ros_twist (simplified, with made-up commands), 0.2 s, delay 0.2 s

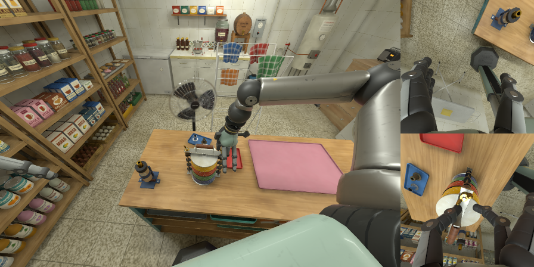R 473 -216 255, 8 16 -98, -100 2 -8, 20, tips 0 -20 145, 23 102 129, 0 19 147, -23 103 129. L 393 372 446, 0 0 -100, 0 -100 0, 126, tips 0 76 145, 23 -74 147, 0 -74 147, -23 -74 147. Base. Head -16 45. Camera 133 -20 755, 68 -20 -71, -28 -96 0

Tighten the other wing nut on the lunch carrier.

right_twist: {linear: {x: 0.000, y: -0.062, z: 0.034}, angular: {x: -0.07, y: -0.09, z: 0.82}}
right_gripper: {position: 0.034}
right_thumb: {thumb_x: 0.000, thumb_y: 0.008, thumb_z: 0.002}
right_index: {index_x: 0.000, index_y: 0.000, index_z: 0.000}
right_middle: {middle_x: 0.000, middle_y: 0.000, middle_z: 0.000}
right_ring: {ring_x: 0.000, ring_y: 0.000, ring_z: 0.000}
left_twist: {linear: {x: -0.002, y: 0.000, z: 0.001}, angular: {x: 0.00, y: 0.00, z: 0.00}}
left_gripper: {position: 0.126}
left_thumb: {thumb_x: 0.000, thumb_y: 0.000, thumb_z: 0.000}
left_index: {index_x: 0.000, index_y: 0.000, index_z: 0.000}
left_middle: {middle_x: 0.000, middle_y: 0.000, middle_z: 0.000}
left_ring: {ring_x: 0.000, ring_y: 0.000, ring_z: 0.000}
cmd_vel: {linear: {x: 0.000, y: -0.002}, angular: {z: 0.00}}
head: {pan: 0.00, tilt: 0.00}
